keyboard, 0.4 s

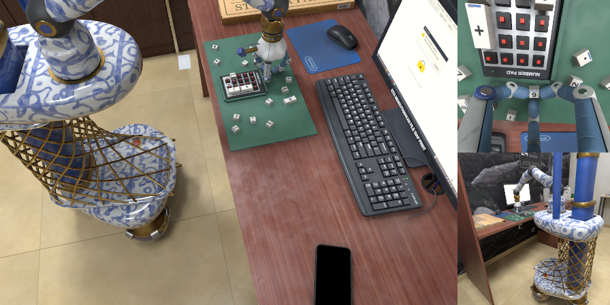R 87 909 841, -1 100 -1, 25 1 97, 17, tips 0 -17 133, 15 10 132, -13 8 131. Base. Camera 1672, -4 85 52, 100 4 0

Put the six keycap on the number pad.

> d5 w2 x16 thumb 0 1 -1
